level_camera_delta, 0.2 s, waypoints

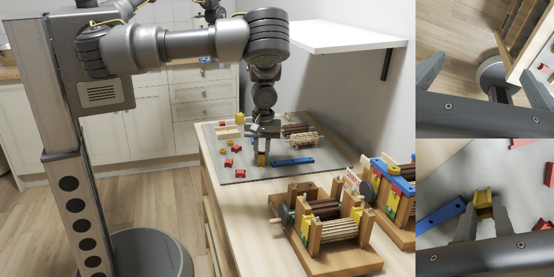R 151 525 882, 0 100 0, -98 0 20, 23. L 26 354 1436, 0 100 0, 31 0 -95, 110. Base. Camera 575, -2 46 89, 100 5 0

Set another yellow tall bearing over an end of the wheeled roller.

R500488497500500500477 L500501501 B500500500
